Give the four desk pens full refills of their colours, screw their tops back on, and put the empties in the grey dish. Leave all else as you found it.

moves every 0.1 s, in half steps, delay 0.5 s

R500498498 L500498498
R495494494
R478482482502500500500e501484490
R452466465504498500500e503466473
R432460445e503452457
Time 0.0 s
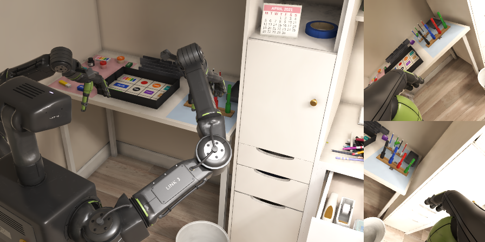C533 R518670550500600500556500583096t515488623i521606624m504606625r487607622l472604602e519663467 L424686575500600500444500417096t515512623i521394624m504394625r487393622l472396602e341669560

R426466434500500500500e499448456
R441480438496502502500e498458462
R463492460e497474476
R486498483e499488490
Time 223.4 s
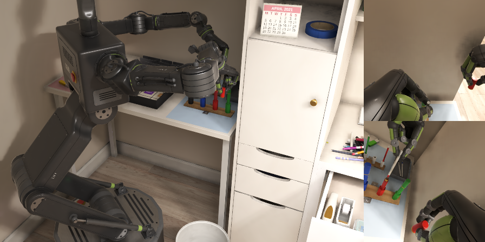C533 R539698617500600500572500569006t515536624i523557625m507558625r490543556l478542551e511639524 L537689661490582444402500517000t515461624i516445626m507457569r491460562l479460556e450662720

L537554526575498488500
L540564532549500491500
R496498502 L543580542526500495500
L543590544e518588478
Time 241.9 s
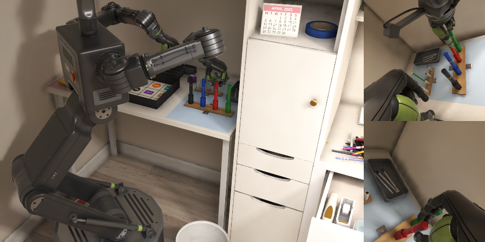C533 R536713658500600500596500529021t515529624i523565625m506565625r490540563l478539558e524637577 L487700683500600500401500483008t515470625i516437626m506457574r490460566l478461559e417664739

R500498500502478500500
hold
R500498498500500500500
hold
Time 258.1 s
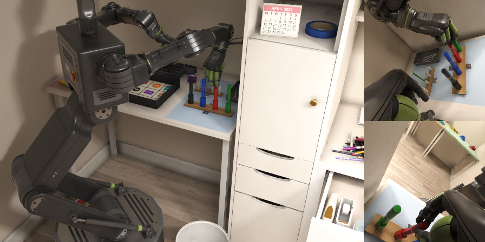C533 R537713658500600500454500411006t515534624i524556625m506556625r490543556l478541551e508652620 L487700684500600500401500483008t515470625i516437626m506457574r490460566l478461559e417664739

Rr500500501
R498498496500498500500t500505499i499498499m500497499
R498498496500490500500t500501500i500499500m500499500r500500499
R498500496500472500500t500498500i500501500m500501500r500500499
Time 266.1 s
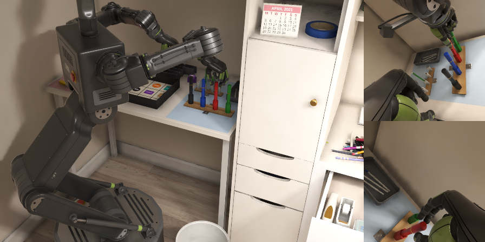C533 R536712658500600500600500507022t515528624i523565625m507565626r490540564l478539559e523637582 L487700684500600500401500483008t515470625i516437626m506457574r490460566l478461559e417664739

R502498500502450500500
R500498500502478500500e499500494
hold
hold
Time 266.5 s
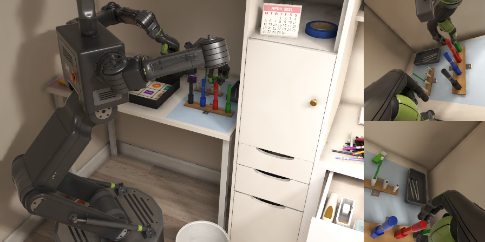C533 R536712658500600500565500576022t515528624i523565625m507565626r490540566l479539559e525638565 L487700683500600500401500483008t515470625i516437626m506457574r490460566l478461559e417664739

hold
hold
hold
R498498500
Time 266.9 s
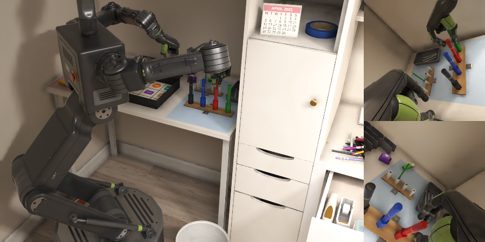C533 R536712658500600500539500592022t515528624i523565625m507565626r490540566l479539559e525639563 L487700683500600500401500483008t515470625i516437626m506457574r490460566l478461559e417664739

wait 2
R500498500500502500500t500502500i500498500m500497500
R502498502500504500500t500504500i500495500m500494500
R500498500500506500500t500504500
R500498500500506500500t500504500i500495500m499495500
R498498498500506500500t500504500i500496500
R498498498500514500500t500504500
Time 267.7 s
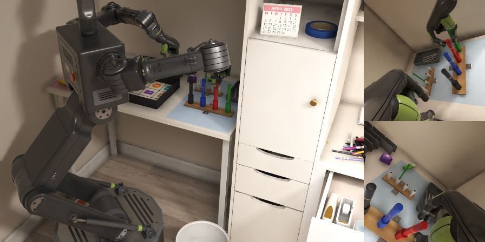C533 R536712658500600500540500592021t515529624i523565625m507564626r490540566l479539559e525639563 L487700683500600500401500483008t515470625i516437626m506457574r490460566l478461559e417664739

R498498498500540500500t501503499i500498499m500497499e502504514
R498498498500568500500t502510497i499495498m500494497r500501498l500501498
R498498498500588498500t502516494i498492497m500492496r500500497l501500497
R498498500500604498500t502517494m500492496r500500497l501500497
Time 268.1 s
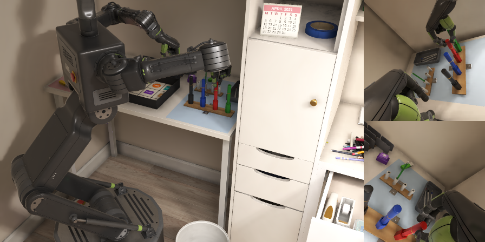C533 R537712658500600500544500590011t515533624i524559626m506558626r490540566l479539559e525639564 L487700683500600500401500483008t515470625i516437626m506457574r490460566l478461559e417664739

R498498500500616500500t501517494i498490497m500492496r500500497l501500497
R498496500500622500500r500500497
R498498500498622500500r500500497l500500498e476508609
R498498498498622500500r500500497l500500498
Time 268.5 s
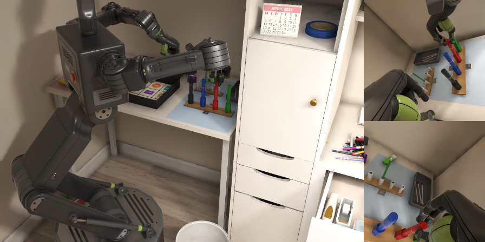C533 R537712658500600500578500562007t515535624i523558625m506556625r490540564l479539558e525639570 L487700683500600500401500483008t515470625i516437626m506457574r490460566l478461559e417664739

R498498498498622500500
R498498498498622500500t501516495i499491497m499492497r500501498l500501498
R498498498500622500500e466534576
R498498498500620500500
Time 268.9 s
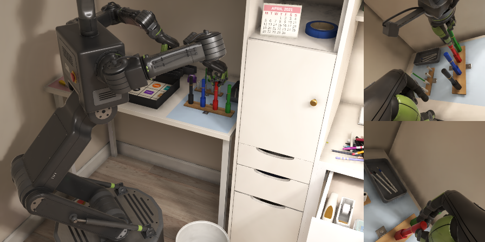C533 R537712658500600501598500480007t515535624i523558626m507556625r490540560l479539555e522639591 L487700683500600500401500483008t515470625i516437626m506457574r490460566l478461559e417664739

R498498496500616500500t501513495i498494497m499494497r500501499l500501499e468536558
R499500494500608500500t501510497i498495498m500495498e467524550
R500500496500600500500t501508497i499496498m500496498r499501499l500501499e463514546
R500498498502568500500t501511497i499494498m500495498r499501499
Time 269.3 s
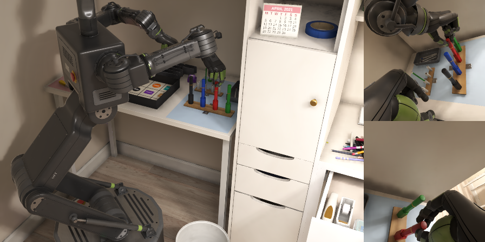C533 R537713658500600500545500411006t515535624i524557625m506556625r490541558l479540552e515646608 L487700684500600500401500483008t515470625i516437626m506457574r490460566l478461559e417664739

R500496500502528498500t501514496e487506513
R500498496502506500500t502516495i498493498m499493497r500501499
Rt502515495
Rt502512496i499493498m500494497
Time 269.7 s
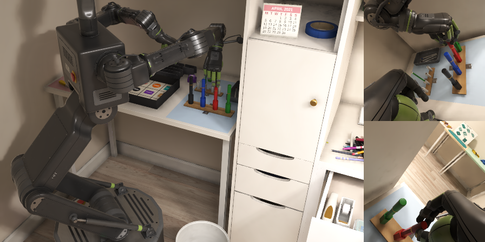C533 R536713658499600499466499406007t515534624i524557625m506556625r490542557l478541551e508651619 L487700684500600500401500483008t515470625i516437626m506457574r490460566l478461559e417664739

R500498496500494500500t501505499i500497499m500497499
R499498494500486500500t500499500i500501500m500501500
R499500494500452500500t500498500i500503500m500503500e512488485
R497500494500410500500t500496500i500505500m500505500e528484465
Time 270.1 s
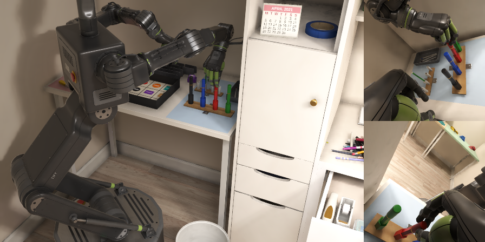C533 R537713658500600500454500411007t514535624i523558625m506556626r490543556l478542551e507652621 L487700684500600500401500483008t515470625i516437626m506457574r490460566l478461559e417664739

R498498498500386500500t500494500i500507500m500509500r500499502l500499501e533482454
R500494500502380500500t500496500m500506500r500498506l501498506
R500496500502380500500r500500505l500499504
R498498498500380500500r500499503l500499502e527462437
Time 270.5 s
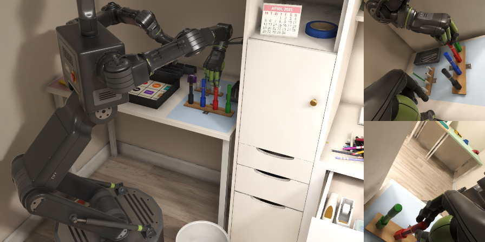C533 R537713658500600499469499405010t514533624i524559626m506558626r490543556l478542551e509650619 L487700684500600500401500483008t515470625i516437626m506457574r490460566l478461559e417664739

R498498496500380500500r500500502l500500502
R498498496500380500500r500500502
R498498496500380500500r500500502
R498498498500380500500r500500502l500500502
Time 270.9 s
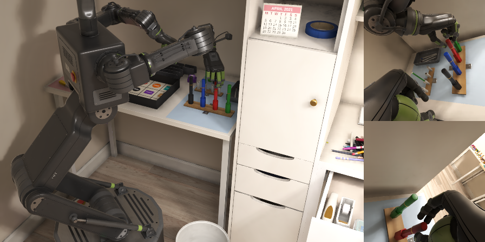C533 R537713658500600500553500415022t514528624i524566626m506565626r490541561l478540555e515643607 L487700684500600500401500483008t515470625i516437626m506457574r490460566l478461559e417664739

R498496498500380500500r500500502
R498498496500382502500r500500502
R500498496502416500500l501500501
R502498498502464500500r500499501
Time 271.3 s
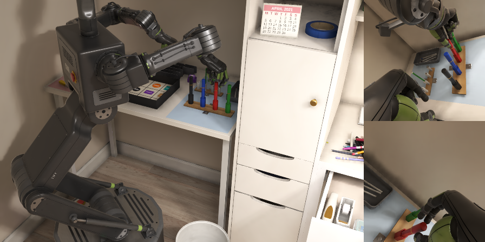C533 R537713658500600500599500489023t514528624i524566626m506565626r490541563l478540557e521636590 L487700684500600500401500483008t515470625i516437626m506457574r490460566l478461559e417664739

hold
Rl500499501
Rt501502500i500497500m500497500
R498498498t501505500i500494500m500494500
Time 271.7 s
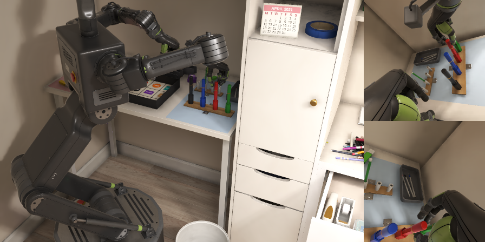C533 R536712658500600500578500563023t514528624i524566626m506565626r490541565l478540559e524637570 L487700683500600500401500483008t515470625i516437626m506457574r490460566l478461559e417664739

R498496500500504500500i500494500
Rt500504500i500494500m500494500
R498498500500504500500t500504500
R498498498500506500500t500504500
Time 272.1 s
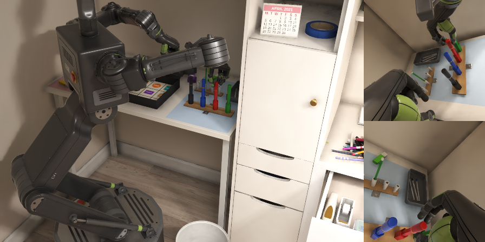C533 R536712658500600500575500566021t515528624i524565626m506565626r490540566l478539560e524637570 L487700684500600500401500483008t515470625i516437626m506457574r490460566l478461559e417664739

R498498498500510500500t500505498i499497499m500497498r500500499l501500499
R500498498500542500500t501510497i499494498m500494497r500500497l501500497
R502500498500586500500t501512495i498493497m500493496
R500498500500614498500t501515495i498493497m500493496r500500497l501500497
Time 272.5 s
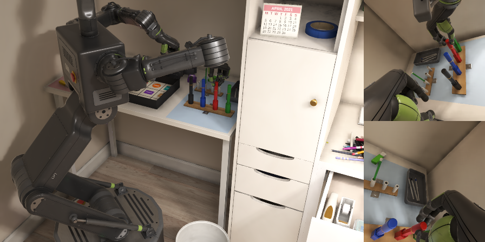C533 R536712658500600500577500564010t515533625i524558626m506558626r490540566l478539560e524637570 L487700683500600500401500483008t515470625i516437626m506457574r490460566l478461559e417664739

R500498500500622498500t503515494m499493496r500500497l501501497e478504609
R500498498500622498500t504512496i499496498m499494497r500500497
R500498496498622500500t506513496m499493497r500500497l500500498
R499498494498622500500t508515495i499496499m500490496r500500497l500500498
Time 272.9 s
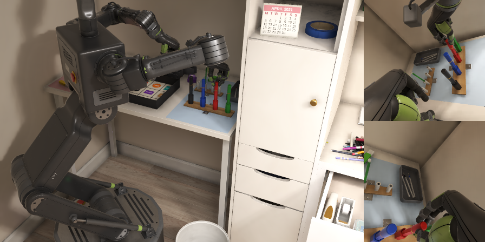C533 R537712658499600500594501535007t514535624i524556625m506557625r490540564l479539557e524637578 L487700683500600500401500483008t515470625i516437626m506457574r490460566l478461559e417664739

R497498494500620500500t508512496i499497499m500492496l500500498 L500498496
R498498496500620500500t508510497i499498499m500493497r500501498l500501498e469540568
R498498496500620500500t509512497i499498499m499491496
R497498494498612500500t509514496m499488495l500501499e468540554
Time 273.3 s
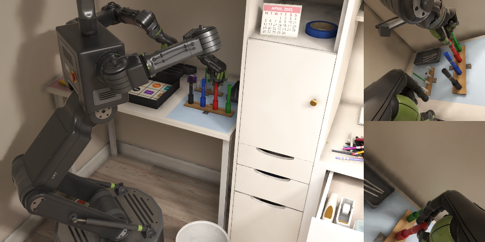C533 R537712659500600500586500449007t511535623i523555624m506559625r490540560l479540554e519640599 L487700684500600500401500483008t515470625i516437626m506457574r490460566l478461559e417664739

R495500492498600500500t505515495m499485493r499501499l500501499e465522548
R493498495500586500500t501513495e464506542
R494496499502552498500r500501499l500501499
Rt500515495m499486494r500502499
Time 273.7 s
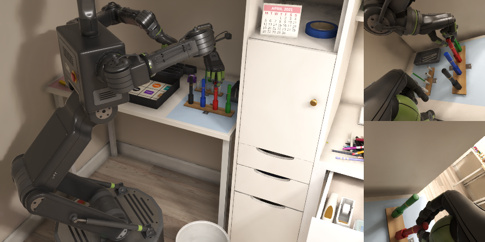C533 R537713658500600500514500401005t515536623i523552623m506561626r491540558l479540552e513649613 L487700684500600500401500483008t515470625i516437626m506457574r490460566l478461559e417664739

R496498498t499513495
Ri500500501
Rt499510496i500499500m499489495
R496498498502492500500t500504499i500499500m499496499
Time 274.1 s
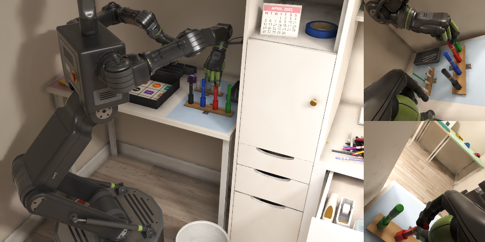C533 R537713658500600499455499411002t519538623i522551623m507559625r490541557l478541551e507651621 L487700683500600500401500483008t515470625i516437626m506457574r490460566l478461559e417664739

R496496498502486502500t500499500i500501500m500501500
R498484498502484502500t500497500i500504500m500503500
R502470498502484500500t500496500i500506500m500505499
R517454488502478498500t497492500i500511500m500507499r500499502l500498504
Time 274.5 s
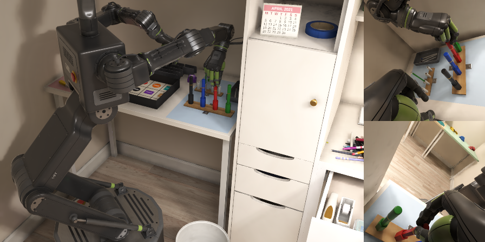C533 R537713658500600499454499411002t518538623i522552624m507559626r490543556l478542550e507651621 L487700683500600500401500483008t515470625i516437626m506457574r490460566l478461559e417664739

R536452476500472498500t496493500i501512501r500498506l500499503
R555472468500472500500i501508501m499502500r500499504l501498505
R561500467500476500500i501503501l501499503
R546522475500486500500r500500502e511532493
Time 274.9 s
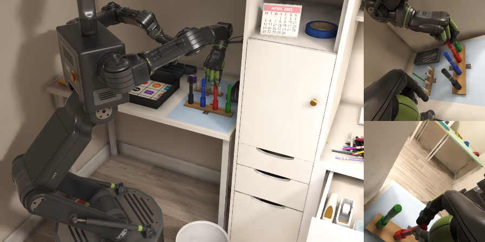C533 R537710658499600500463500407010t519534624i523556624m507562626r490543556l478542550e507648620 L487700684500600500401500483008t515470625i516437626m506457574r490460566l478461559e417664739

R523532485t500500501l500500502e509538495
R505536493r500500502e506538501
R500530496r500500502l500500502e502528502
R498518496r500500502e502518500
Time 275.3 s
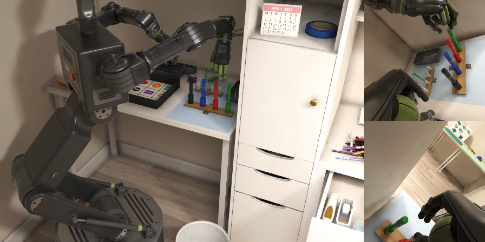C533 R547704653500600500481500402025t515527624i524567625m506567625r490541561l479539556e509645618 L487700683500600500401500483008t515470625i516437626m506457574r490460566l478461559e417664739

Rr500500502l500500502
Rl501500501
R498498496500498500500r500499501
Rr500499501
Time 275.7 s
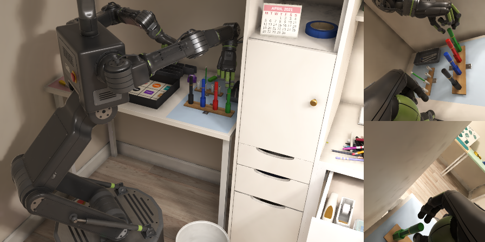C533 R550712651500600500483500401025t515527625i524567625m506567625r490541563l478539558e511652617 L487700684500600500401500483008t515470625i516437626m506457574r490460566l478461559e417664739

hold
hold
hold
hold
